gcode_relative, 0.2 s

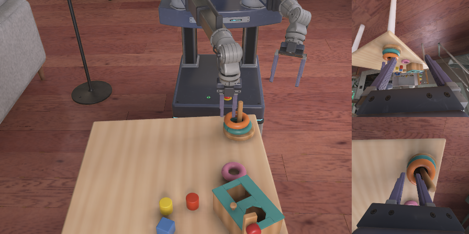R 756 42 85, 1 0 -100, 0 100 0, 29. L 637 243 146, 63 -22 -74, 32 95 0, 80. Camera 1775 17 877, -78 -12 -62, -11 99 -6

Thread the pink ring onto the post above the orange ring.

T1 G91 G1 X29.2 Y-2.7 Z0.6 A-0.2 B-3.3 C-2.4 S29.3
